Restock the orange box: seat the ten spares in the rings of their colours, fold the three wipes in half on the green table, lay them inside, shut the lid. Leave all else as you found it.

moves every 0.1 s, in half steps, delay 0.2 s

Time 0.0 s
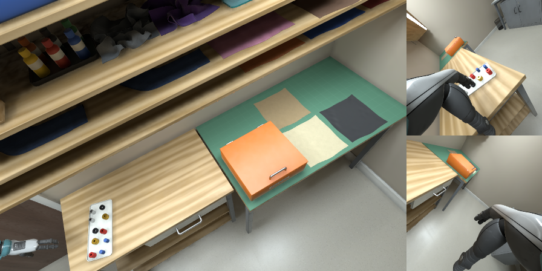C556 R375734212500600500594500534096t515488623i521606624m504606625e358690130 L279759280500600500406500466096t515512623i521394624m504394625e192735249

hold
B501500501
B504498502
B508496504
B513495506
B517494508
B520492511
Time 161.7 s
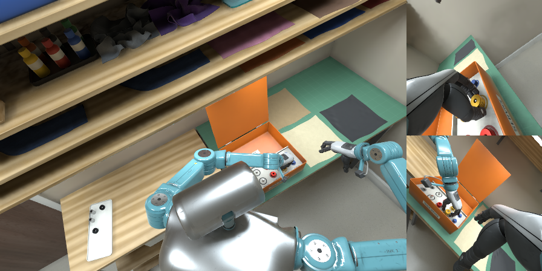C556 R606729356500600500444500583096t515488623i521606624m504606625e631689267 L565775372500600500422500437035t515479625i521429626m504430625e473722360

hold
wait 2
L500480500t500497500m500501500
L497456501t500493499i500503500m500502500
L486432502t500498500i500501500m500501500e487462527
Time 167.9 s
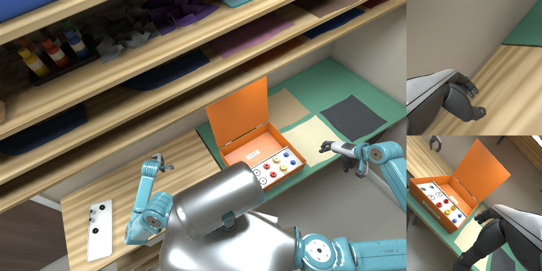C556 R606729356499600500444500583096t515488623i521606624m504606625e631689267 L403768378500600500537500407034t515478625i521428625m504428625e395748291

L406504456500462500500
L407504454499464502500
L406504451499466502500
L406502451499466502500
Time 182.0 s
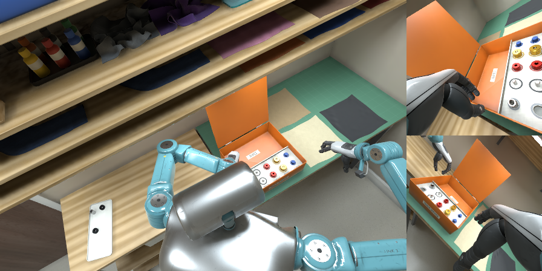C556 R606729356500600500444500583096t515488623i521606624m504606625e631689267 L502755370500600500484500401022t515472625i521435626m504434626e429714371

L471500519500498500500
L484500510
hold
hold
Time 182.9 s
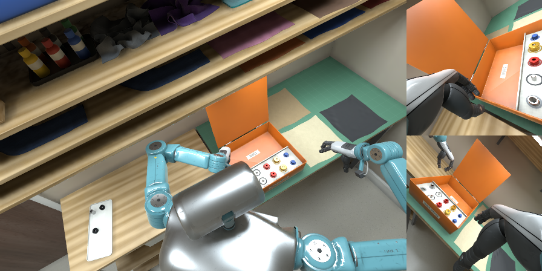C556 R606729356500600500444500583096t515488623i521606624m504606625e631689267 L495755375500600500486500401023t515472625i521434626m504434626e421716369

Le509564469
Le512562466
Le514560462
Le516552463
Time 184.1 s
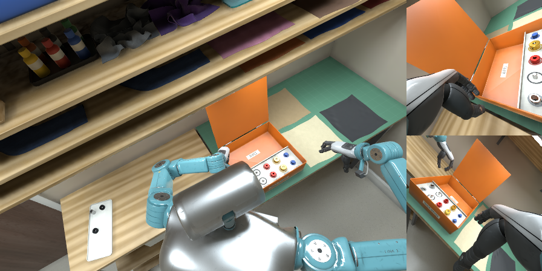C556 R606729356499600500444500583096t515488623i521606624m504606625e631689267 L493756375500600500484500401026t515474625i521432626m504433626e423735357

L404526522500520500500
L404524522500520500500
L414522520500518500500
L429520518500516500500
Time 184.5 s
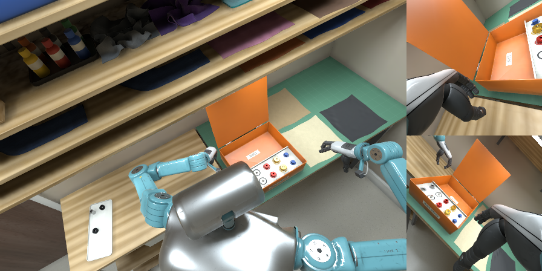C556 R606729356499600500444500583096t515488623i521606624m504606625e631689267 L475761380500600500472500404034t515478625i521429626m504428626e399729349

L446516514500512500500
L462510510501508498500
L479504506
hold
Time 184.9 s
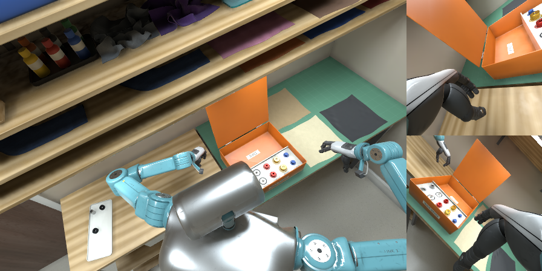C556 R606729356499600500444500583096t515488623i521606624m504606625e631689267 L461764383500600500462500408034t515478625i521429626m504428626e382716340

L500500500
hold
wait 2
Le504524491
Le510544480
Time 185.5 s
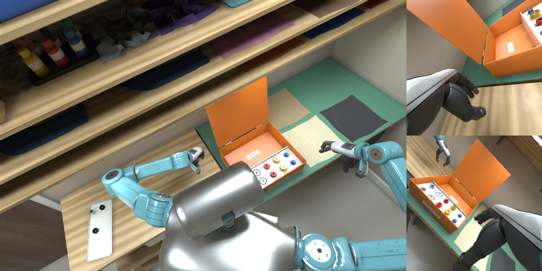C556 R606729356500600500444500583096t515488623i521606624m504606625e631689267 L459765383500600500461501408034t515478625i521429626m504428626e379713338

Le512554475
L500500500e516556472
Le521560470
Le527564469
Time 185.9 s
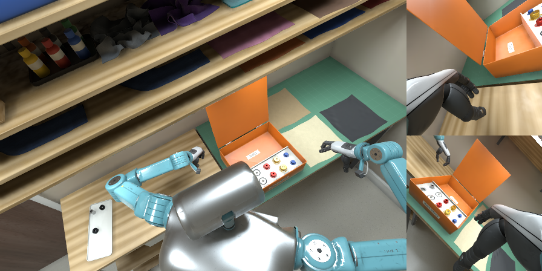C556 R606729356500600500444500583096t515488623i521606624m504606625e631689267 L459765383501600500461500408034t515478625i521429626m504428626e380720335

Le535570466
Le544572464
Le552572463
Le561570463
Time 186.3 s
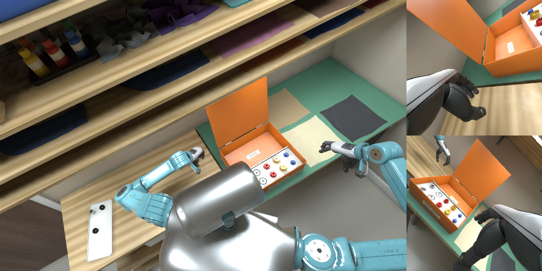C556 R606729356500600500444500583096t515488623i521606624m504606625e631689267 L459765383501600500461500408034t515478625i521429626m504428626e388737326

Le567566464
Le559550471
hold
hold
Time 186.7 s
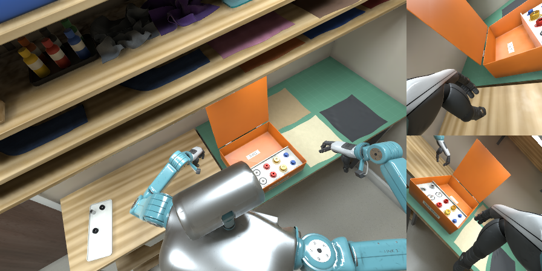C556 R606729356500600500444500583096t515488623i521606624m504606625e631689267 L459765383501600500461501408034t515478625i521429626m504428626e398748320

hold
L478504500499494502500
L453510499499486502500
L428514498500478500500e472494448
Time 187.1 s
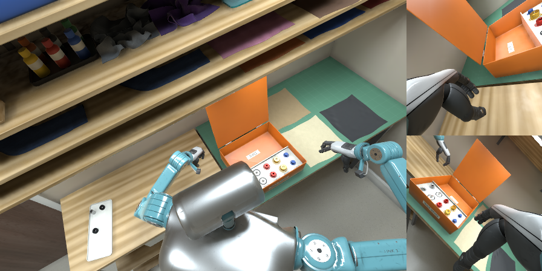C556 R606729356500600500444500583096t515488623i521606624m504606625e631689267 L459765383500600500461500408034t515478625i521429626m504428626e401751318

L408518497500472500500
L398520494500470500500
L396520494502468501500
L397518492501468503500
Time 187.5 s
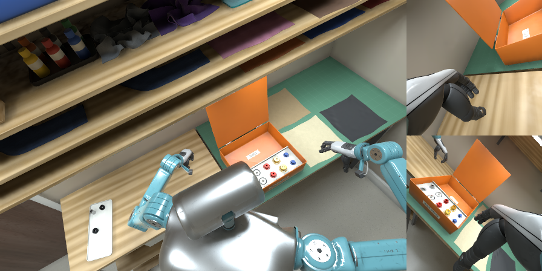C556 R606729356499600500444500583096t515488623i521606624m504606625e631689267 L440769383500600500480500402034t515478625i521429626m504428626e394748305

L399516488499466502500
L399514484499466502500
L398514481500466500500
L399510475499464502500
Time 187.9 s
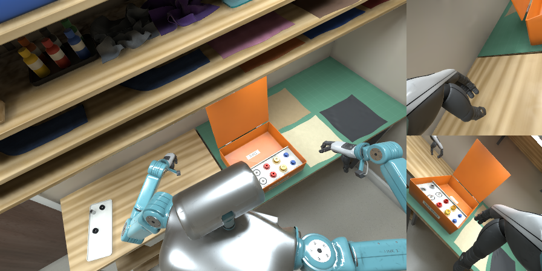C556 R606729356499600500444500583096t515488623i521606624m504606625e631689267 L418772380500600500504500400034t515478625i521429626m504428626e392746292

L401508471499464502500
L407506468499464502500
L411504468500464500500
L413504468500462500500
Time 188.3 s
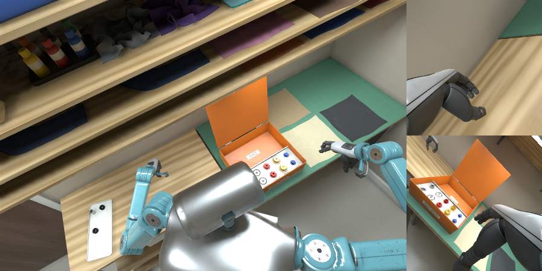C556 R606729356500600500444500583096t515488623i521606624m504606625e631689267 L397774374500600500530500404034t515478625i521429626m504428626e393744282

L414504467499462502500
L415504465499464502500
L415502465499464502500
L414502462499462502500
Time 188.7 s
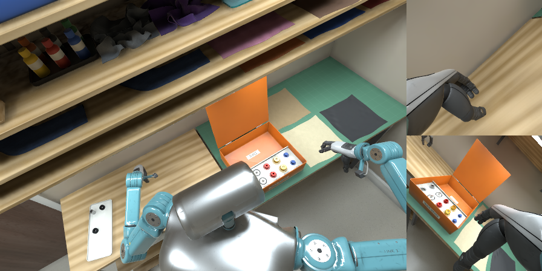C556 R606729356500600500444500583096t515488623i521606624m504606625e631689267 L379774367500600499554499416034t515478625i521429626m504428626e396744276

L415502460499462502500
L415500460502464501500
L414500458502464501500
L412500452499468502500
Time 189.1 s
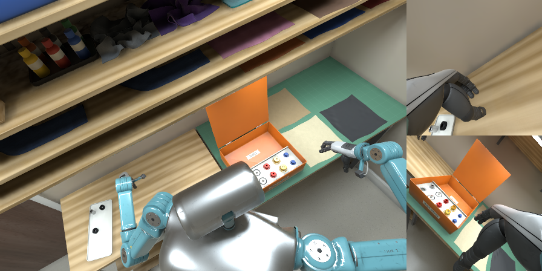C556 R606729356500600500444500583096t515488623i521606624m504606625e631689267 L361775359500600500575500433034t515478625i521429626m504428626e397744275

L410500451499472502500
L408498451499472502500
L407498448500472500500
L407498448500474500500
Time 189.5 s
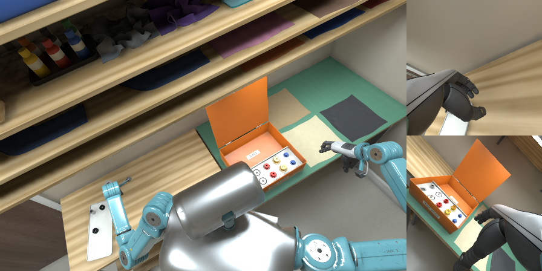C556 R606729356500600500444500583096t515488623i521606624m504606625e631689267 L344775350500600500586500449034t515478625i521429626m504428626e396744274

L408498451499474502500
L408498451499474502500
L410500451499474502500
L425514459499482502500
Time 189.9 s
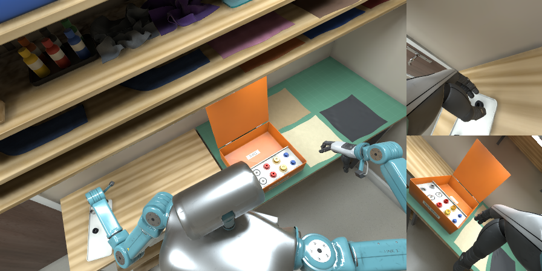C556 R606729356500600500444500583096t515488623i521606624m504606625e631689267 L325774340501600500594499467034t515478625i521429626m504428626e393741275

L440528468
L458530477
L472528484
L487522494
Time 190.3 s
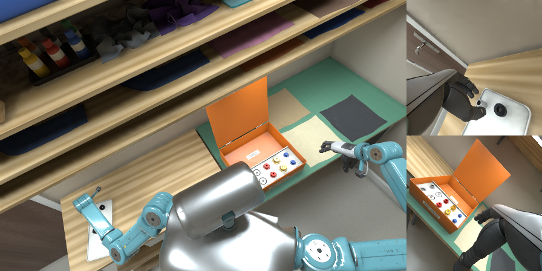C556 R606729356500600500444500583096t515488623i521606624m504606625e631689267 L309779331500600499597499477034t515478625i521429626m504428626e388738278

L496520498
L500518500e501500498
L500518500
L500516500
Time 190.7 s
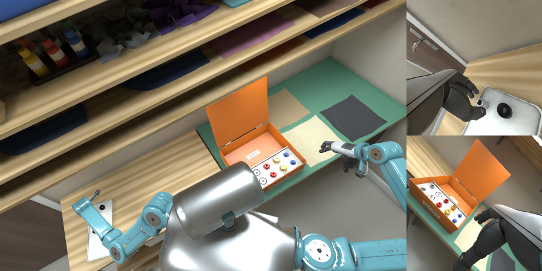C556 R606729356500600500444500583096t515488623i521606624m504606625e631689267 L307783330500600499597500477034t515478625i521429626m504428626e388738279

L502516501
L502510501
L500504500
hold
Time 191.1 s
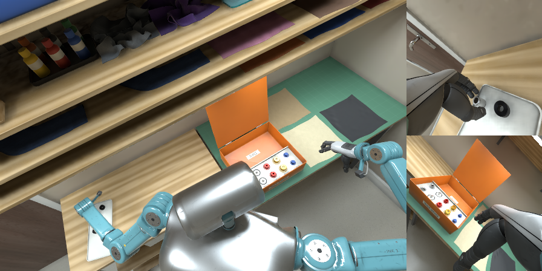C556 R606729356500600500444500583096t515488623i521606624m504606625e631689267 L308786330500600499597500477034t515478625i521429626m504428626e388739279

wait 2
Lt500493500i500507500m500506500
hold
Lt500494500i500507500m500506500
Lt500495500i500507500m500506500
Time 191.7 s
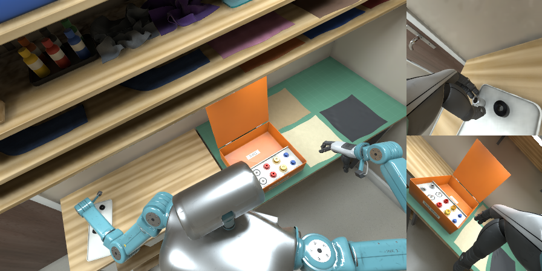C556 R606729356500600500444500583096t515488623i521606624m504606625e631689267 L308786330500600499597500477027t515475625i521432626m504431626e388739279

Lt500495500i500507500m500506500
Lt500495500i500507500m500506500
Lt500500499i500502499m500506499
Lt501494498i500506498m500502499
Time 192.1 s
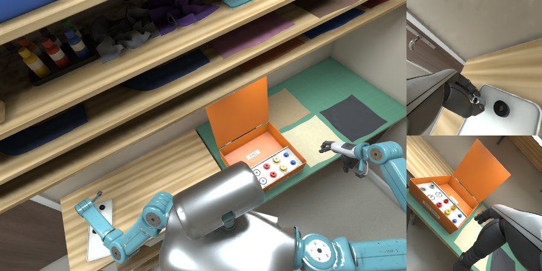C556 R606729356500600500444500583096t515488623i521606624m504606625e631689267 L308786330500600499597500477016t515470625i521439627m504439626e388739279

Lt502486496i499510497m500503498
Lt502481495i499511496m501503498
Lt502483495m501504498
Li499511496m501505498
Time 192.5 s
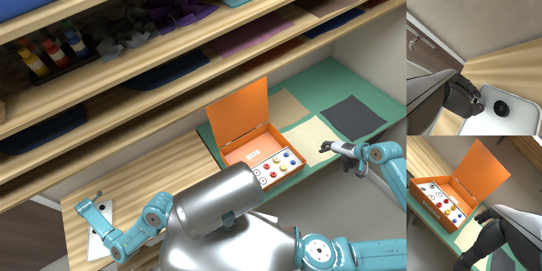C556 R606729356500600500444500583096t515488623i521606624m504606625e631689267 L308786330500600499597500477012t515469625i521442626m504440625e388739279

hold
Lt502484495
Li499512496
hold
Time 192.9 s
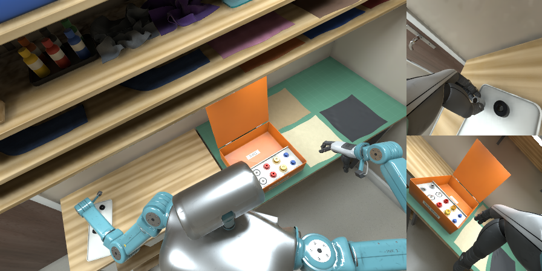C556 R606729356500600500444500583096t515488623i521606624m504606625e631689267 L308786330500600499597500477012t515468624i522442626m504440626e388739279

hold
L500478500
L504454502
L526438506500504500500
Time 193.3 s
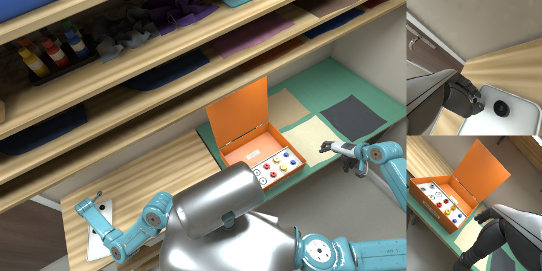C556 R606729356500600500444500583096t515488623i521606624m504606625e631689267 L308785330500600499597500477012t515468624i522442626m504440626e388739279

L552438512500510500500
L574454525500512500500t502483494m500506497
L586472542501514498500t502481494i498513495m500507497
L591486556499514497500t503479493i498514494
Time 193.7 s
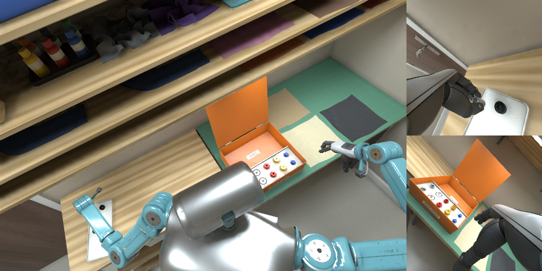C556 R606729356500600500444500583096t515488623i521606624m504606625e631689267 L317773333499600500596501472012t515468624i522442626m504440626e390738274

L587492563499514497500
L585496568500514500500
L585496568500514500500
L585496566501514498500e500510522
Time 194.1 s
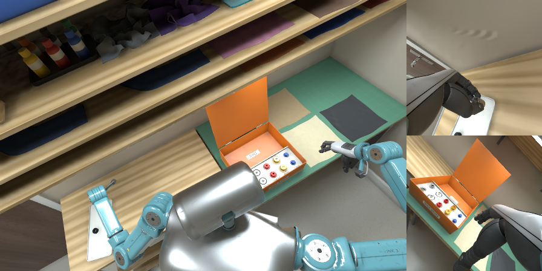C556 R606729356500600500444500583096t515488623i521606624m504606625e631689267 L333771343500600499593500463012t515468624i521442626m504440625e393741274

L586494565501514498500
L590496557501518498500
L594496553501522498500
L596496545500526500500
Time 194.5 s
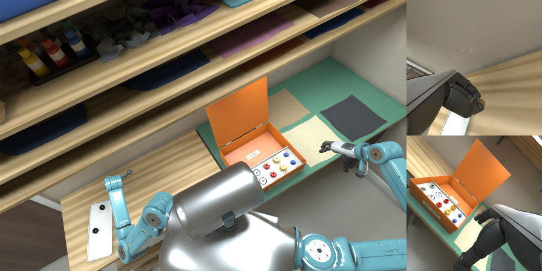C556 R606729356500600500444500583096t515488623i521606624m504606625e631689267 L351770357499600500589500454012t515468624i521442626m504440625e394744279

L597496543500528500500
L599498540499528497500
L601498539499528497500e497504523
L602496537501526498500
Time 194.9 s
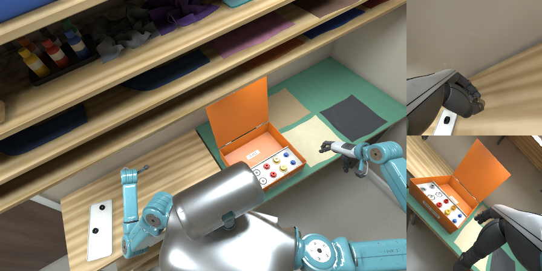C556 R606729356500600500444500583096t515488623i521606624m504606625e631689267 L374769368499600499577500436012t515468624i521442626m504440625e395747284

L601496534501526498500
L600496533501528498500
L600494533500530500500
L600488531500528500500
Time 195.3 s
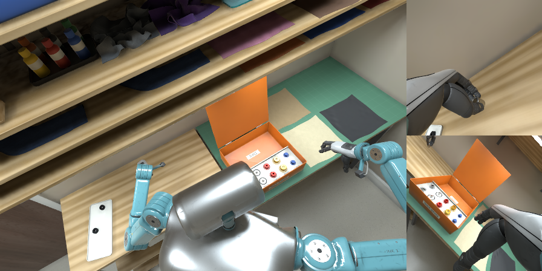C556 R606729356500600500444500583096t515488623i521606624m504606625e631689267 L393768374500600500565500424012t515468624i521442626m504440625e395748288

L603484531501528498500
L601478530501528498500
L600474527498528499500e510504574
L599472524498528499500e515502579
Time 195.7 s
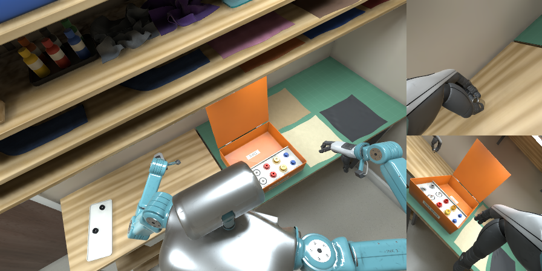C556 R606729356500600500444500583096t515488623i521606624m504606625e631689267 L414766381499600500548500412012t515468624i521442626m504440625e397750299

L600470523501528498500
L602470519501528498500
L603472517499528497500
L604476511499530497500t502479493m501508497
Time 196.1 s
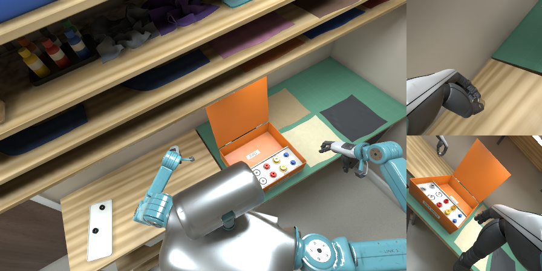C556 R606729356500600500444500583096t515488623i521606624m504606625e631689267 L435760386499600500529500404012t515468624i521442626m504440625e400751315

L605480505501532498500
L605488491500528500500
L604494480500524500500
L603496468501522498500e547498536
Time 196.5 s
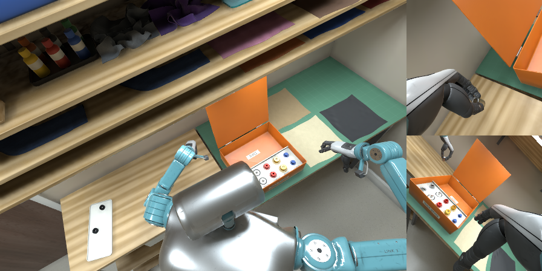C556 R606729356500600500444500583096t515488623i521606624m504606625e631689267 L460755387499600500506500400012t515468624i521442626m504440626e414752332

L601494458499520497500e504460569
L596496449499518497500e484424601
L587500445498516499500e496410607
L585502439498514499500e528416598
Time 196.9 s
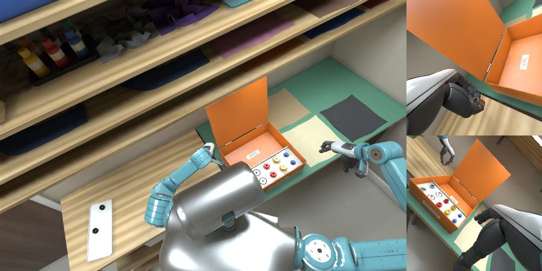C556 R606728356500600500444500583096t515488623i521606624m504606625e631689267 L482754379500600501491501400012t515468624i521442626m504440626e418745346

L586500438498514499500e554422585
L586500438496516498500e574434567
L586498438496518498500e585446549
L586498438498518499500e594462531
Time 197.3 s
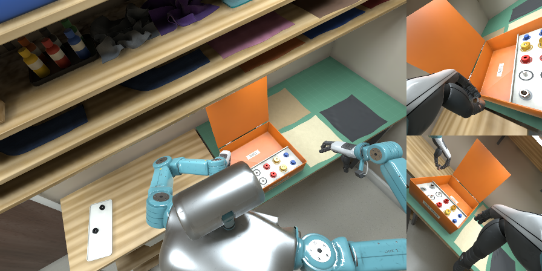C556 R606729356500600500444500583096t515488623i521606624m504606625e631689267 L500754366499600501480500402012t515468624i521442626m504440626e429729363

L586500438499518497500e595476515
L581518444498516499500e587476509
L574538454498514499500e573472505
L550554471e546490498
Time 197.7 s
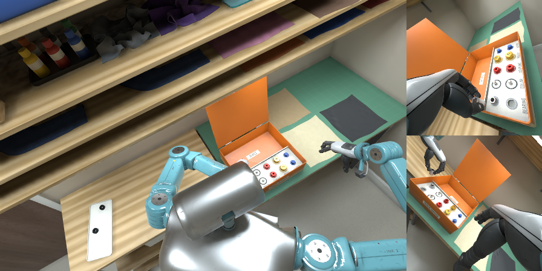C556 R606729356500600500444500583096t515488623i521606624m504606625e631689267 L517756354500600500468500405012t515468624i521442626m504440626e448722368

L528562485e519514489
L510558494e502524487
L504542497i499513495m500508496
L500522500
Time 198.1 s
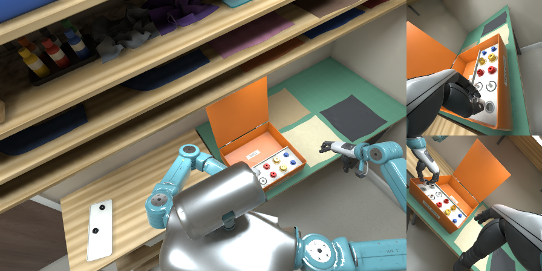C556 R606729356500600500444500583096t515488623i521606624m504606625e631689267 L525767350500600500465500406012t515468624i521442626m504440626e455723366

L499508502
hold
hold
hold
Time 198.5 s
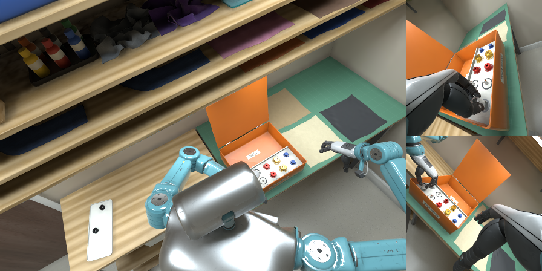C556 R606729356500600500444500583096t515488623i521606624m504606625e631689267 L525770350500600500465500407012t515468624i521442626m504440625e454724366

L500500500
L500504500
L500508500
L500508500
L498508499
L498508499
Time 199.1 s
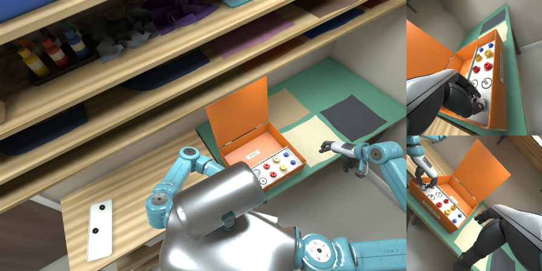C556 R606729356500600500444500583096t515488623i521606624m504606625e631689267 L525772350500600500465500406012t515468624i521442626m504440625e454725366

L500508500
L500508500
L500508500
L500508500
